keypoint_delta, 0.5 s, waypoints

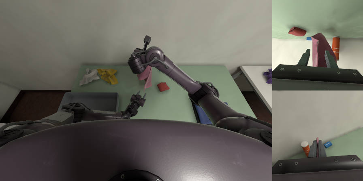R 78 368 459, 35 37 86, 92 1 -38, 4. L 52 708 343, 39 41 83, -90 0 43, 45. Base. Head 0 62. Camera 855, 0 88 47, 100 0 0

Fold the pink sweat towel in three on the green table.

R500500500505500498496500502 L500500500500501500499501500 B500500500
